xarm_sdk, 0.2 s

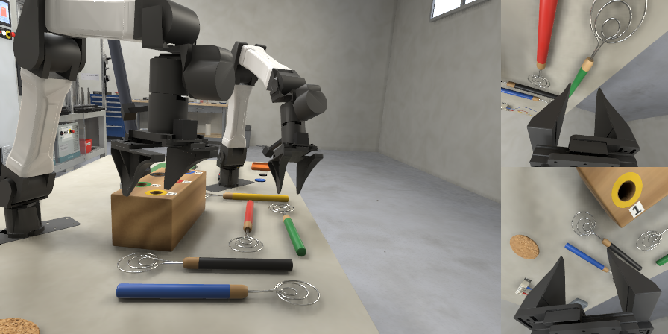R 364 -207 147, 1 -5 -100, -5 100 -5, 75. L 393 157 84, 32 -27 -91, 56 83 -5, 46. Camera 835 -511 298, -63 75 -20, 76 65 5
right.set_servo_cartesian([364.4, -207.4, 147.4, -176.8, 0.4, -177.2])
right.set_gripper_position(850)
left.set_servo_cartesian([393.4, 157.3, 84.2, -176.9, 24.3, 147.5])
left.set_gripper_position(521)

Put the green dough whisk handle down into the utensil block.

right.set_servo_cartesian([371.9, -240.6, 145.8, -176.8, 0.1, -177.3])
left.set_servo_cartesian([391.3, 138.9, 73.9, -177.8, 28.4, 141.9])
left.set_gripper_position(523)
